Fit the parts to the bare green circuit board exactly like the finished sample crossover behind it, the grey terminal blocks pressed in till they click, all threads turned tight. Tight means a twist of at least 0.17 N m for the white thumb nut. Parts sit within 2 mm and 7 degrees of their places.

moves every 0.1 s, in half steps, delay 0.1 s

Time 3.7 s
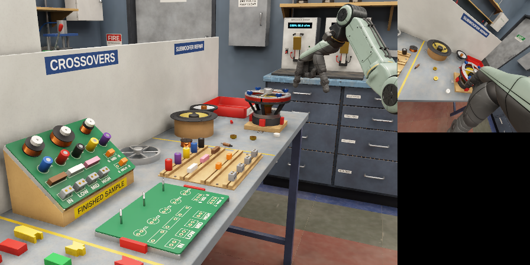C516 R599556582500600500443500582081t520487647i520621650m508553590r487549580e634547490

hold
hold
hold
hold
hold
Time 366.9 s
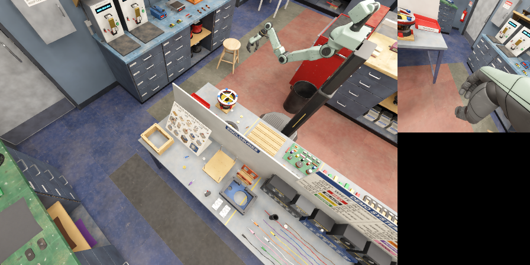C562 R651817669513598488401513504031t519531649i530581650m508581649r486549580e721800619

B559500491
B561499490
B563499488
B564499489
B565500490
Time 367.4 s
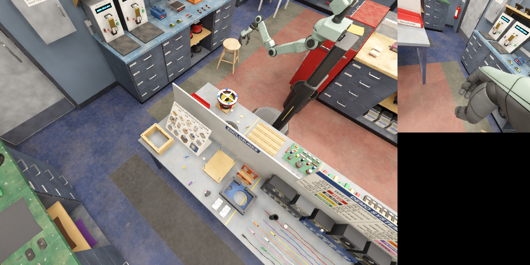C562 R632817698512598488401513508031t520531649i530581650m508581649r486549580e701800644

B565499489
B566499488
B565499489
B564499490
B563499489
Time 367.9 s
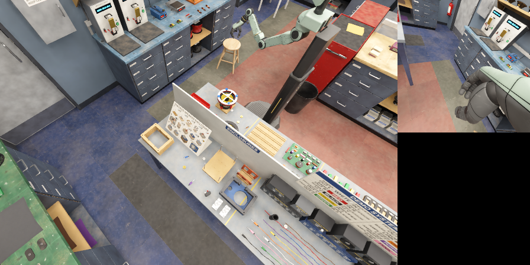C562 R612817729512598487402513512031t519531649i530581650m508581649r486549580e679800673

B561499490
B560500490
B558500491
B555499490
B551499489
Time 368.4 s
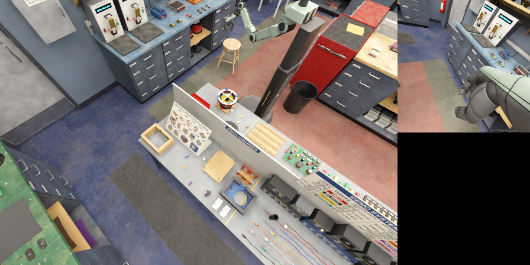C562 R596817759511598487402513516031t520531649i530581650m508581649r486549580e660800700

B548500492
B545500494
B541500492
B536500492
B532500494
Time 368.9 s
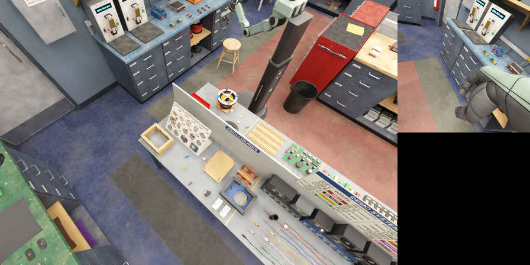C562 R584817782511598486403514519031t519531649i530581650m508581649r486549580e646800722

B527500495
B522500496
B517500497
B513500497
B508500498
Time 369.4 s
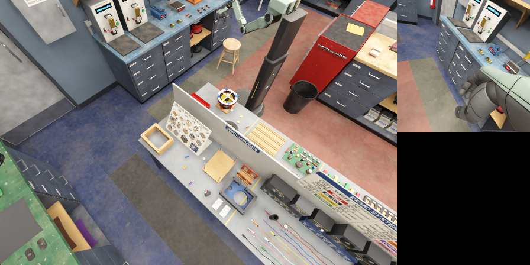C562 R579817794511598486403513521031t519531649i530581650m508581649r486549580e639800734

hold
hold
hold
hold
hold
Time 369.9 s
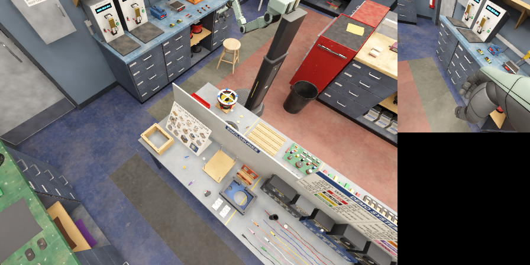C562 R579817795511598486403513521031t519531649i530581650m508581649r486549580e638800736

hold
B501500501
B504500503
B507500506
B511500510
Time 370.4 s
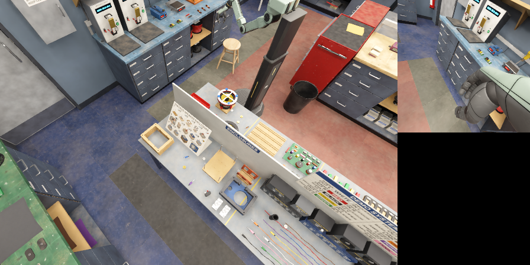C562 R577816795510599486403513521031t519531649i530581650m508581649r486549580e637800737

B514500513
B517500516
B520500519
B524501522
R497500499 B527501525
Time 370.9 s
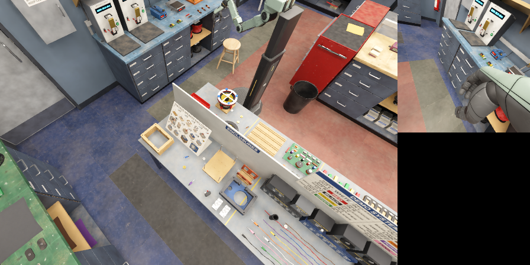C562 R564817796511598487402513515031t519531649i530581650m508581649r486549580e628800740

B530501526
R498502501 B533501528
B537501531
B539501534
B542501537
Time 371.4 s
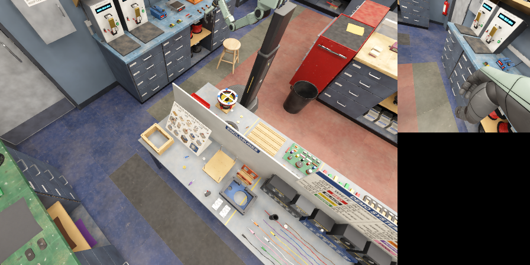C562 R537817795513598488401513504031t519531649i530581650m508581649r486549580e608800747

B544502539
B547502542
R497500499 B549502543
B551502544
B553502547
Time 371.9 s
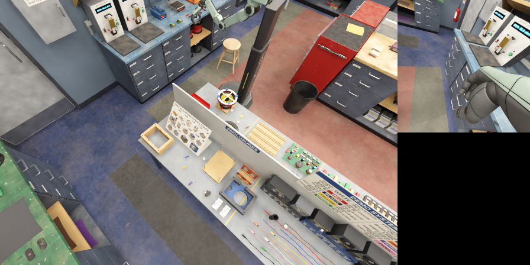C562 R499817789514598490402513488031t519531649i530581650m508581649r486549580e578800753

B556503549
B558503551
B559503551
B561503552
B562503554
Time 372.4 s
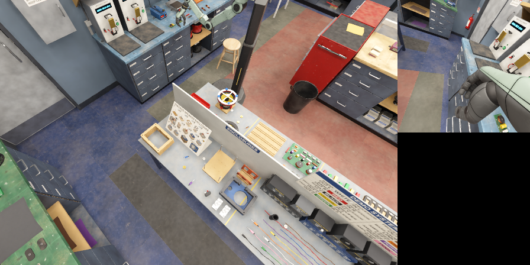C562 R455817774516598493406513469031t519531649i530581650m508581649r486549580e540800754

B563504555
B564504557
R499500496 B566504556
B566504557
B567504558
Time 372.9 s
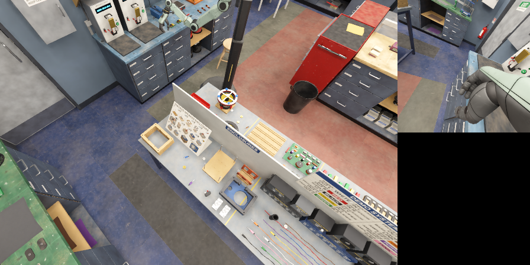C562 R410817747517598497415513449031t519531649i530581650m508581649r486549580e498800746

B567504558
B567504558
B567504558
B567504558
B567504558
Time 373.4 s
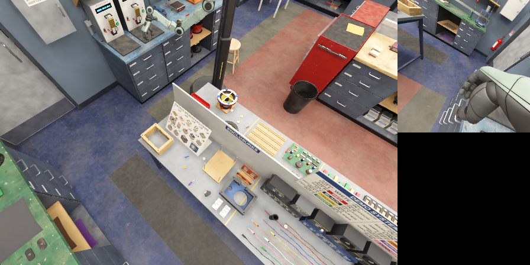C562 R371817708518598501429513431031t519531649i530581650m508581649r486549580e457800728

B566504558
B566504557
B565504556
B564504555
B563504554
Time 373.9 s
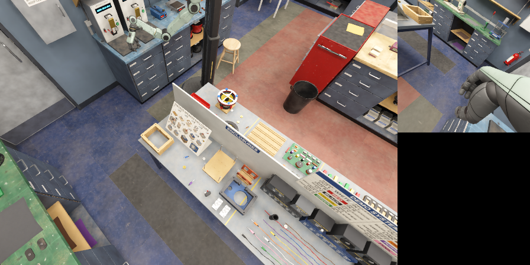C562 R344817667517598505444513418031t519531649i530581650m508581649r486549580e421800701

B562504553
B560504551
B558503548
B557503546
B555503546
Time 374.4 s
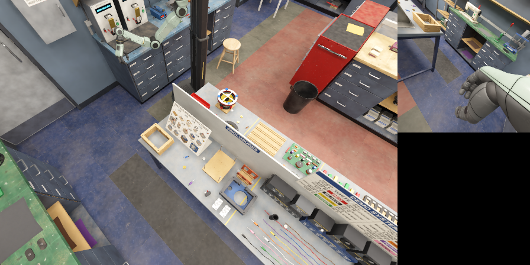C562 R324817616515598509465514407031t519531649i530581650m508581649r486549580e394800669

B553503544
B550502540
B548502538
B546502537
R501500502 B544502536
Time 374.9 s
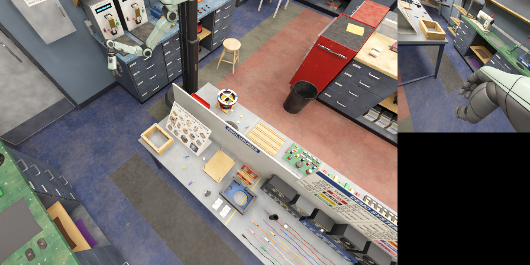C562 R318817574514598511482513403031t520531649i530581650m508581649r486549580e376800638

B541502532
B538501529
B535501526
B532501525
R501498502 B529501523
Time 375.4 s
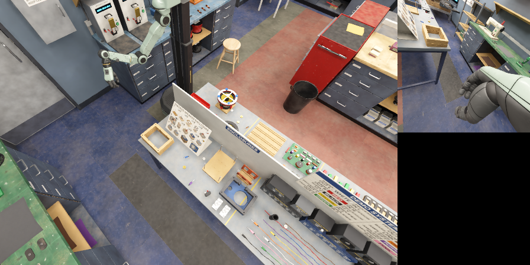C562 R318817542512598513495514401031t520531649i530581650m508581649r486549580e367800613

R501498502 B526500519
B523500516
B520500515
B517500513
B513500511
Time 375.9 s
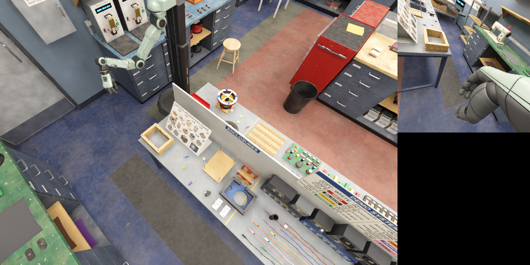C562 R319817524511598514502513401031t519531649i530581650m508581649r486549580e362800596

B510500509
B506500507
B503500504
B502500503
B506500501
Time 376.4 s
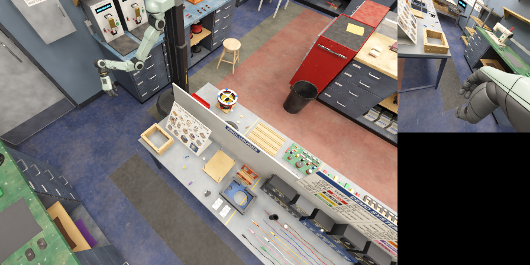C562 R319817518511598514504513401031t519531649i530581650m508581649r486549580e361800591

B512500498
R497502497 B519500494
B525500490
B530499487
B535499485
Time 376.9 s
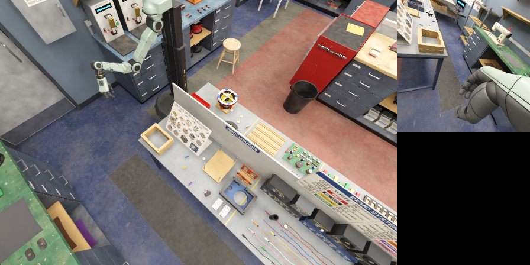C562 R312817512511598514503513401031t520531649i530581650m508581649r486549580e356800585

B540499486
B545499486
B549499484
B553499483
B556499483
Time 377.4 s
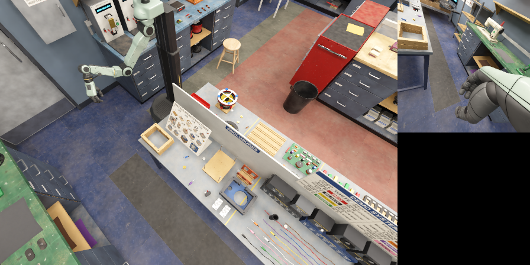C562 R289817500512598513498513401031t520531649i530581650m508581649r486549580e337800571

B559499482
B561498481
B563498481
B564498483
B565499483
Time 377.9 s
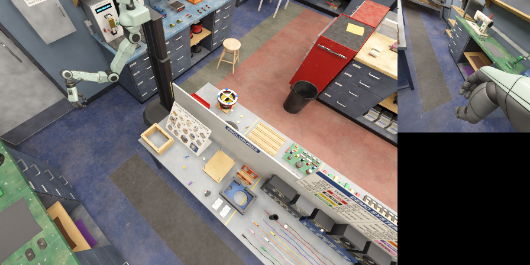C562 R256817485513598512491513401031t520531649i530581650m508581649r486549580e310800553

B564499482
B563498481
B562498481
B561499484
B558499486
